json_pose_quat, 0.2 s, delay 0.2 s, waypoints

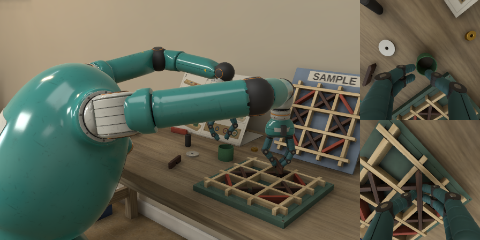R 620 -166 851, 2 -2 -100, 94 -35 3, 6, tips 0 -13 144, 12 10 146, -12 10 146. L 547 79 873, 0 0 -100, 93 -37 0, 18, tips 0 18 146, 12 -17 146, -12 -17 147. Base. Camera -114 -1089 1320, 37 88 -28, 92 -39 0
{"right": {"position": [0.620, -0.166, 0.851], "rotation": [0.016, 0.820, 0.572, 0.003], "gripper": 0.006, "thumb": [0.000, -0.013, 0.144], "index": [0.012, 0.010, 0.146], "middle": [-0.012, 0.010, 0.146]}, "left": {"position": [0.547, 0.079, 0.873], "rotation": [0.002, -0.829, -0.559, -0.001], "gripper": 0.018, "thumb": [0.000, 0.018, 0.146], "index": [0.012, -0.017, 0.146], "middle": [-0.012, -0.017, 0.147]}, "base": [0.000, 0.000, 0.000]}

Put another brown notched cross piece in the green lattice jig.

{"right": {"position": [0.620, -0.167, 0.848], "rotation": [0.016, 0.820, 0.572, 0.004], "gripper": 0.000, "thumb": [0.000, 0.011, 0.131], "index": [0.012, -0.008, 0.137], "middle": [-0.012, -0.008, 0.137]}, "left": {"position": [0.548, 0.078, 0.873], "rotation": [0.004, -0.828, -0.560, 0.005], "middle": [-0.012, -0.016, 0.147]}, "base": [0.000, 0.000, 0.001]}
